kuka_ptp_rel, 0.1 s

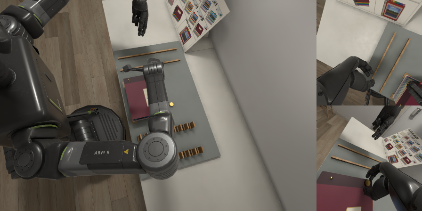R joints 115 27 -115 103 91 -35 19, 486 5 882, -1 -1 -100, 52 86 -1, 27, tips 15 26 124, 23 68 125, 6 68 125, -10 40 66, -21 39 59. L joints 94 42 -73 79 96 -103 91, 519 201 947, -44 -59 -67, -42 -53 74, 15, tips 15 -32 125, 24 -62 126, 6 -62 126, -10 -41 66, -21 -40 59. Torso joints 216. Base. Camera 292 -346 1592, 22 25 -94, 90 -42 9

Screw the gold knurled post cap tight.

R: PTP_REL {A1 -4.54, A2 0.53, A3 6.10, A4 -2.82, A5 4.13, A6 -5.64, A7 -11.78}
R: GRIP(27.0)
L: PTP_REL {A1 0.12, A2 0.04, A3 0.05, A4 0.08, A5 0.06, A6 -0.09, A7 0.06}
L: GRIP(14.5)
